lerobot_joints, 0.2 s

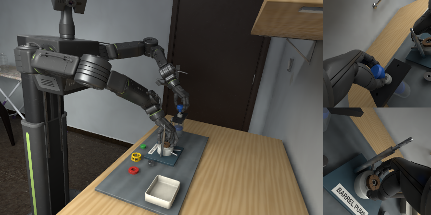R joints 93 12 -118 89 51 -62 85, 571 -5 62, 1 -14 -99, 99 13 0, 42, tips 12 12 104, 20 65 105, 5 66 105, -8 34 55, -18 32 50. L joints 111 52 -124 110 57 -37 58, 571 185 163, 12 -4 -99, -93 34 -13, 19, tips 12 -22 104, 20 -55 105, 6 -52 105, -8 -36 47, -18 -35 42. Torso joints 757. Base. Camera 803 -817 503, -30 90 -32, 93 34 10
{"right_j1.pos": 93.3, "right_j2.pos": 12.4, "right_j3.pos": -117.9, "right_j4.pos": 89.4, "right_j5.pos": 51.2, "right_j6.pos": -61.8, "right_j7.pos": 85.4, "right_grip.pos": 52, "right_thumb_x.pos": 12.5, "right_thumb_y.pos": 11.6, "right_thumb_z.pos": 104.4, "right_index_x.pos": 19.6, "right_index_y.pos": 65.4, "right_index_z.pos": 104.9, "right_middle_x.pos": 5.0, "right_middle_y.pos": 66.2, "right_middle_z.pos": 105.0, "right_ring_x.pos": -8.3, "right_ring_y.pos": 33.5, "right_ring_z.pos": 55.2, "right_little_x.pos": -18.0, "right_little_y.pos": 32.4, "right_little_z.pos": 49.6, "left_j1.pos": 111.0, "left_j2.pos": 51.8, "left_j3.pos": -124.3, "left_j4.pos": 109.8, "left_j5.pos": 56.8, "left_j6.pos": -36.7, "left_j7.pos": 58.4, "left_grip.pos": 23, "left_thumb_x.pos": 12.5, "left_thumb_y.pos": -22.3, "left_thumb_z.pos": 104.0, "left_index_x.pos": 19.8, "left_index_y.pos": -55.4, "left_index_z.pos": 105.3, "left_middle_x.pos": 5.6, "left_middle_y.pos": -51.7, "left_middle_z.pos": 104.5, "left_ring_x.pos": -8.4, "left_ring_y.pos": -36.2, "left_ring_z.pos": 47.1, "left_little_x.pos": -18.2, "left_little_y.pos": -35.2, "left_little_z.pos": 42.4, "t1.pos": 757.3, "forward.pos": 0.0, "left.pos": 0.0, "turn_left.pos": 0.0}

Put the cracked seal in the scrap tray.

{"right_j1.pos": 93.3, "right_j2.pos": 12.4, "right_j3.pos": -117.9, "right_j4.pos": 89.4, "right_j5.pos": 51.2, "right_j6.pos": -61.8, "right_j7.pos": 85.5, "right_grip.pos": 42, "right_thumb_x.pos": 12.5, "right_thumb_y.pos": 15.9, "right_thumb_z.pos": 104.4, "right_index_x.pos": 19.6, "right_index_y.pos": 61.6, "right_index_z.pos": 104.9, "right_middle_x.pos": 5.0, "right_middle_y.pos": 61.4, "right_middle_z.pos": 105.0, "right_ring_x.pos": -8.3, "right_ring_y.pos": 33.6, "right_ring_z.pos": 54.9, "right_little_x.pos": -17.8, "right_little_y.pos": 32.5, "right_little_z.pos": 49.2, "left_j1.pos": 111.1, "left_j2.pos": 51.9, "left_j3.pos": -124.3, "left_j4.pos": 109.8, "left_j5.pos": 56.9, "left_j6.pos": -36.8, "left_j7.pos": 58.4, "left_grip.pos": 5, "left_thumb_x.pos": 13.7, "left_thumb_y.pos": -33.4, "left_thumb_z.pos": 101.6, "left_index_x.pos": 18.7, "left_index_y.pos": -47.2, "left_index_z.pos": 103.3, "left_middle_x.pos": 4.9, "left_middle_y.pos": -47.9, "left_middle_z.pos": 103.1, "left_ring_x.pos": -8.6, "left_ring_y.pos": -35.5, "left_ring_z.pos": 47.0, "left_little_x.pos": -17.9, "left_little_y.pos": -35.3, "left_little_z.pos": 42.3, "t1.pos": 757.3, "forward.pos": -0.1, "left.pos": 0.1, "turn_left.pos": 0.0}
